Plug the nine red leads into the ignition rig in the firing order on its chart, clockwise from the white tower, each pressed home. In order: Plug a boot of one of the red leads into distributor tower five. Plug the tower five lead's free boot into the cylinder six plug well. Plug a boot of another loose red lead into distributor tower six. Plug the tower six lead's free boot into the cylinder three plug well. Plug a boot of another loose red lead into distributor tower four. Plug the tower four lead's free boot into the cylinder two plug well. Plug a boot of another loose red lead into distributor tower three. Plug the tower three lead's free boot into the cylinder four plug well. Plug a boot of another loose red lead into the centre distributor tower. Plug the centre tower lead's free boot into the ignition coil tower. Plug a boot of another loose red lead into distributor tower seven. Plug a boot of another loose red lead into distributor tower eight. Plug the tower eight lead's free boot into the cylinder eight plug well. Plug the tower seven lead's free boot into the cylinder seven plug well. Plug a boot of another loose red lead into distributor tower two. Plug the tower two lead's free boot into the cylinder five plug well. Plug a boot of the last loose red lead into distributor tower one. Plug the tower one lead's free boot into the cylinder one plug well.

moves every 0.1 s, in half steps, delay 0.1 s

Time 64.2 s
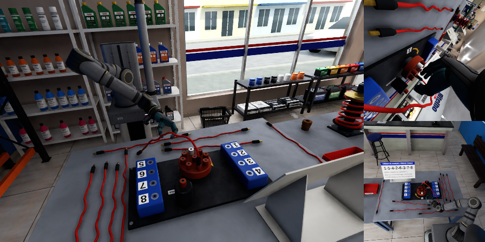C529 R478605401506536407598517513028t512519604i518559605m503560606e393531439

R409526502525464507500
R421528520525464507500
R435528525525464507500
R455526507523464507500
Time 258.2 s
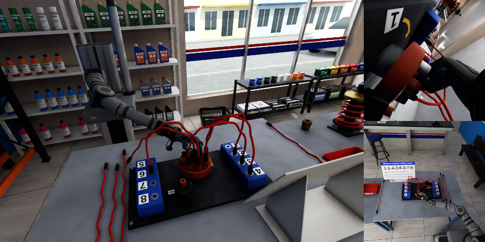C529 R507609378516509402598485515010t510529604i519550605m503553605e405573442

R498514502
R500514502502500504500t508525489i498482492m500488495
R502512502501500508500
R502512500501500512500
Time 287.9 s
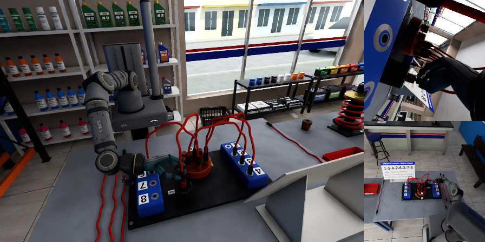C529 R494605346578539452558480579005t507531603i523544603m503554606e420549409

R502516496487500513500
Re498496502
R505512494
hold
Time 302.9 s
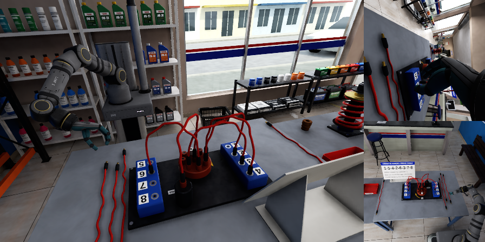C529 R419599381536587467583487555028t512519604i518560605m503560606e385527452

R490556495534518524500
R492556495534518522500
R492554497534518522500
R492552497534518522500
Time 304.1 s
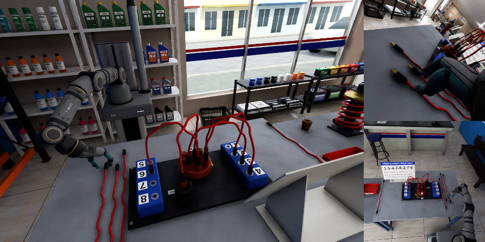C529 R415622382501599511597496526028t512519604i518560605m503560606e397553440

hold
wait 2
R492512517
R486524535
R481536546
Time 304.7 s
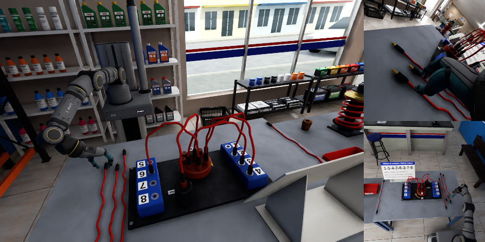C529 R414623383501599511596496526028t512519604i518560605m503560606e397552441

R483540546
R488540535
R493536523
R497524512
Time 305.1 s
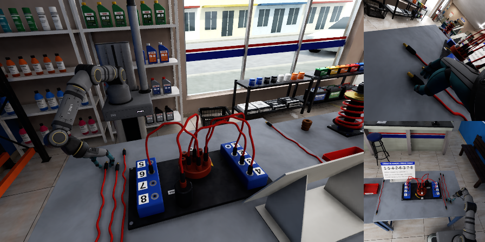C529 R412631391501599511597496526028t512519604i518560605m503560606e396545442

hold
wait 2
R500502500
Rt501502501i500497500m500497500
R500500500t501504500i500495500m500495500
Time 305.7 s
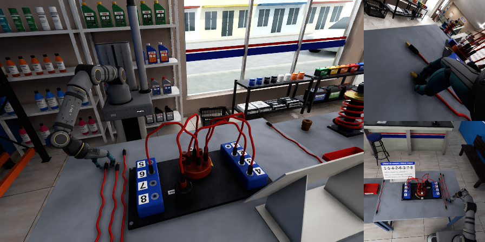C529 R411632392501599511596496526028t512519604i518560605m503560605e396545442

Rt501505500i500495500m500494500
Rt501506500i500495500m500494500
Ri500495500m500494500
Rt500504500i500494500m500494500
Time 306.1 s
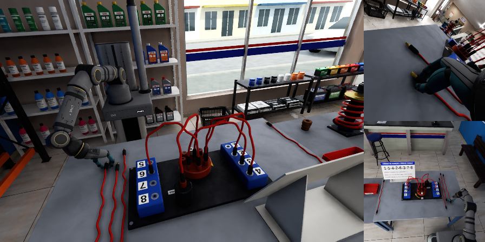C529 R412632392501599511596496526017t513524605i518554606m503553605e396545442

Rt500505500i500495500
Rt500506498i500497499m500499499
R498502500t501515495i500492497m500496498
Rt502523490i499487493m500493496
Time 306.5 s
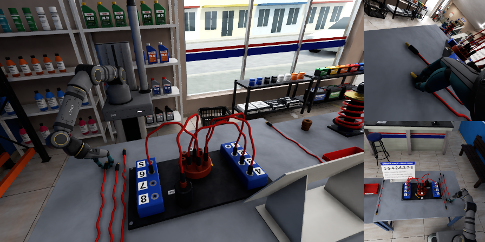C529 R412632392501599511596496526012t513526605i518551606m503551606e396545442

Rt503523490i499485493
Rt503523490i499484493m501491496
Rt503522491
Ri499484494
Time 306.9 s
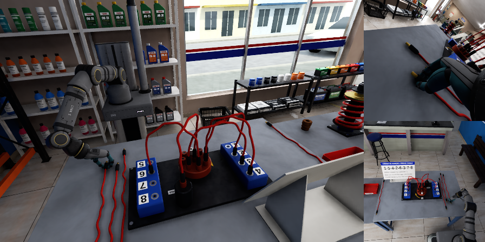C529 R411632392501599511596496526010t513528604i518550605m504550605e396545442

hold
hold
R500474500501502490500
R502446500500502478500
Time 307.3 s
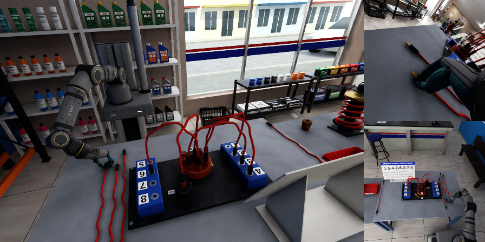C529 R411632392501599511596496526010t513527604i517550605m504550605e396545442

R508424503499502468500
R513418505496504461500
R517420506495504457500
R519424508493504457500e462470518
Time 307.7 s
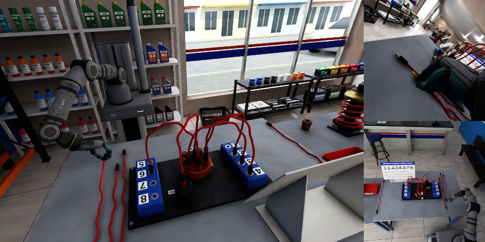C529 R414619392522597510594476524010t513527604i517550605m504550605e392540444

R521428508491502457500
R523430509489502457500
R525434509486502458500
R527436509484500458500
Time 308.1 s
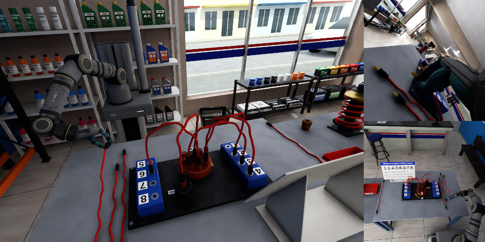C529 R419605394548588503585453525010t513527604i517550605m504550605e386535447

R529434509482500458500
R529434509480500460500
R531432509478500461500
R533428510476498461500
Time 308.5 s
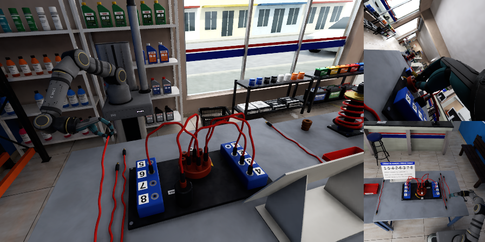C529 R425592395569572493570436531010t514527604i517550605m504550605e382531450

R535426510476498463500t501523491
R537424510474498465500
R537422510469500468500
R539418510467500470500
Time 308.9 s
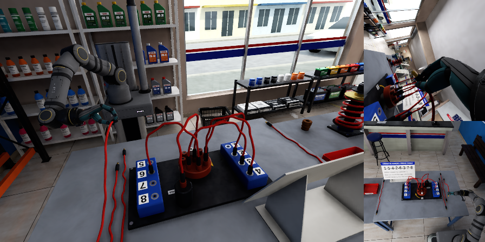C529 R432578397584553484554428543010t514527604i517550605m504549605e381527454

R541416511465498474500
R543416511464498476500
R549414509462496478500t499523491i500484493m500493497e506476519
R553414508462496482500
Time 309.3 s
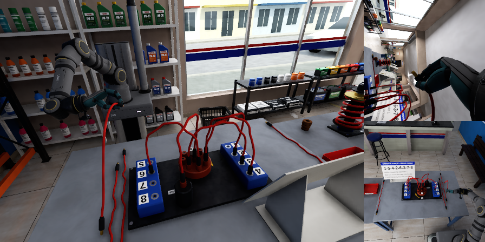C529 R440561398591533475542432560010t514527604i517550605m504549605e383521457

R562418505461504486500
R568426503465516490500
R568444503473528493500
R562464501480536496500
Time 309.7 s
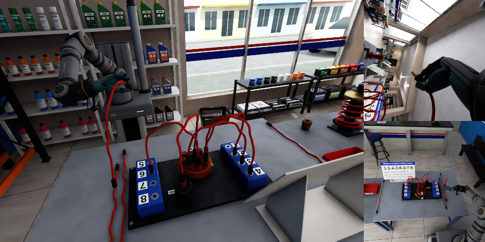C529 R452546399592518464540444573010t513527604i518550605m504549605e385515462

R555484498488542499500
R549494497494544501500
R545504497498544502500
R545512497498544500500
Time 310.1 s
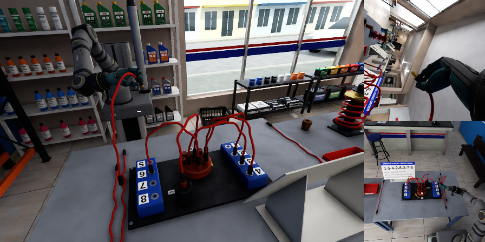C529 R462543398579514440558449564010t513527604i518550605m504549605e390507470

R545522497498546500500
R545534497498546502500
R543552495498544502500
R543570495498544504500
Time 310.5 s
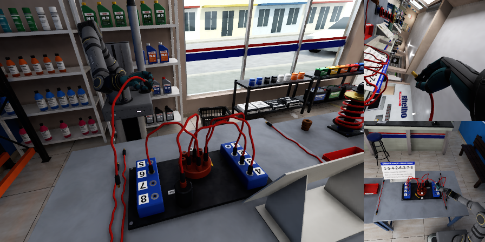C529 R470547396558513420574450545010t513527604i518550605m504549605e395504476

R543594493497542508500
R541610492495538513500
R535618490491530523500
R530616487489522531500
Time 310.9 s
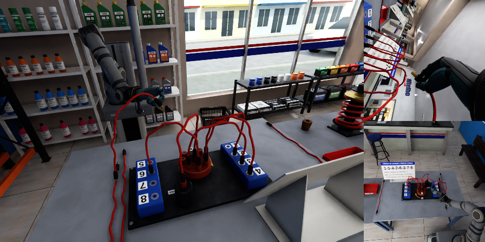C529 R478565395535513407585455526010t513527604i518550605m504549605e399508468

R524606484488514539500
R524594481487510541500
R534586469487508541500
R547582457490508539500e549556461
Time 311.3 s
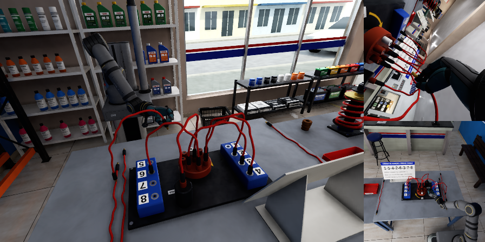C529 R482584391524512404596479521010t512527604i518549605m504550605e405518457

R558570444493508531500e552562463
R563554438496508522500e552564469
R553540441497506512500
R535530452499504506500
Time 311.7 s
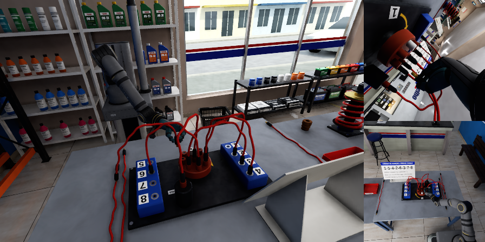C529 R493597381516510402599498516010t512527604i518549605m504550605e415529451

R517516470500502502500t502523490i499486494
hold
R498500496
hold
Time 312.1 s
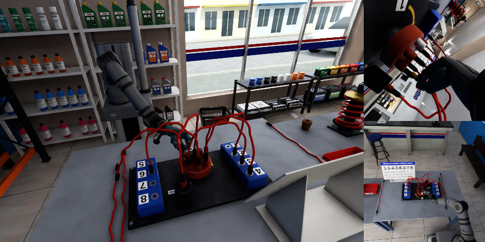C529 R497600376515510402599500515010t512527604i517550605m504550605e419535448

hold
hold
hold
hold
hold
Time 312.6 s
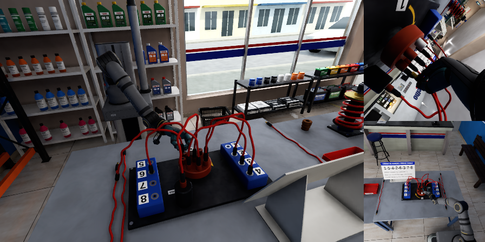C529 R496600376515510402599500515010t512527604i517550605m504550605e419535448

R498496500
hold
hold
hold
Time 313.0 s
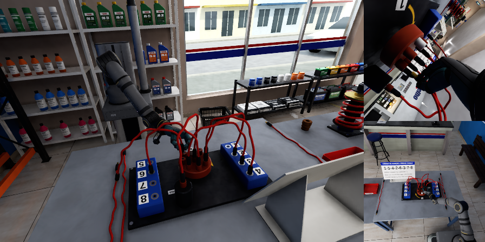C529 R496600376515510402599500515010t512527604i517550605m504550605e419535448

hold
hold
hold
R498512500494500501500
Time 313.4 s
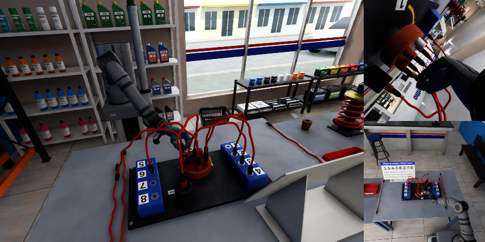C529 R496600376515510402599500515010t512527604i517550605m504550605e419535448

R498526500488500503500
R500532500
R500526500494500501500
R498516500t503523491i500485494
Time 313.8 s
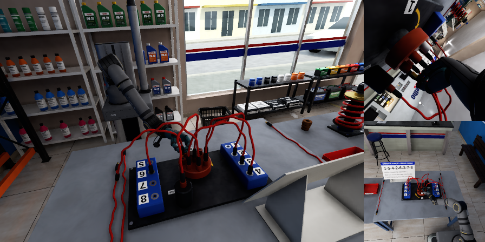C529 R496604376515505401599502515010t512527604i517550605m504550605e421539447

R498506500498500500500
R498502500
hold
hold
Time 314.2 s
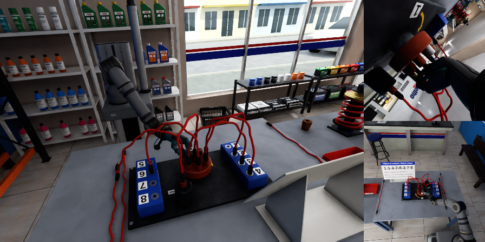C529 R497606376515504401599502515010t513527604i520550605m504550605e421541447

R498504500
R498508498500500498500t503526489i497483493m500491496
R496510498501500492500
R496512500504500486500t503526488i498483492
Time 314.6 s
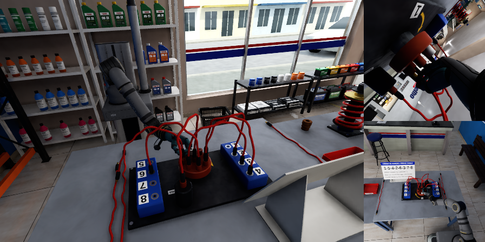C529 R497606375515504401599501515010t513527604i519550605m504550605e421541447

R496516500504500482500i499482492
R496516498504500480500
R494518495504500486500
R494520495503500492500
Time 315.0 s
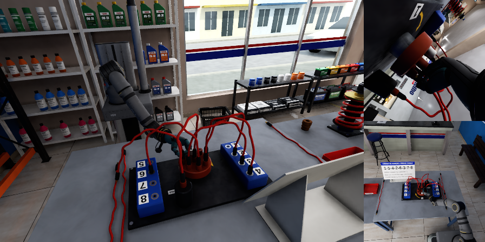C529 R496608375515503401598491515010t511528604i518550605m504551605e421545445

R494522497t507525489m500489495
R494522501
R494522503
R495520506t506525489
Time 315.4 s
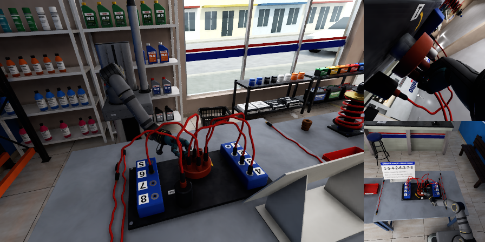C529 R496609375516503401598487515009t509529603i517550605m502552606e421548445

R498516504502500504500
R500512504501500508500
R500512502501500512500
R498510500501500512500
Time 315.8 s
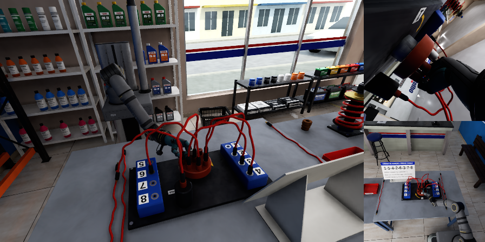C529 R496610375515503401598488515010t509529603i517550605m502552606e421548445

R498510500501500510500
hold
hold
hold
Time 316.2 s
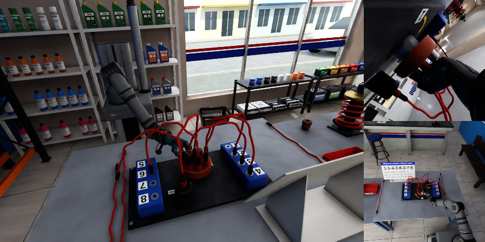C529 R496610375515503401599494515010t509529603i517550605m502551606e422546445

R498504502501500510500
R500498502500500516500t505520492i500486494m501492496
R500498502500500514500t501507498i500495498m501497499
Rt499500500i500501500m500501500
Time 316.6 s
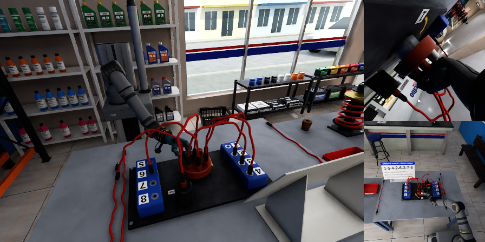C529 R496609375515503401599500515010t511528604i518550605m502551605e422545446

Rt498499500i499501500m500502500
R498500500t499499499i500501500m499503500
Rt499499499i500502500m500503500
Rt500495500i500506500m500506500
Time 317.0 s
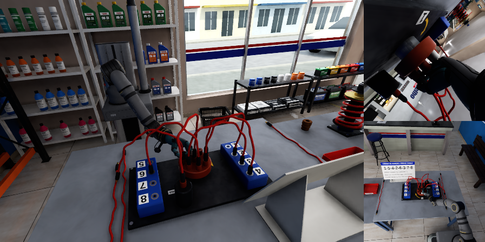C529 R496609375515504401599501515015t510525604i517553606m502554606e422544446

Rt502492501i500507500m501506500
Rt502494501
Rt502497501
Rt502500500
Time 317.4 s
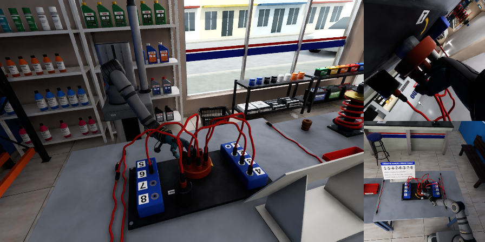C529 R496609375515504401599501515028t511519605i517559606m503560606e422544446

Rm501500500
R500498504
R495488524i501501499m501500499e492484503
R493474546e487464509
R490452559
R490436559i500499500
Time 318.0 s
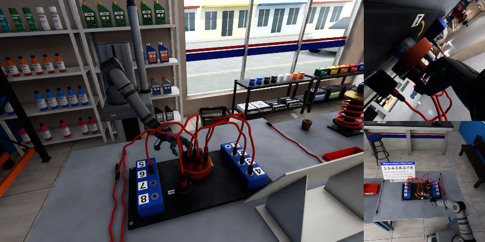C529 R496607379515504401599501515028t513519604i518560605m504559605e421541447

R490432551
R492440537
R496462522
hold
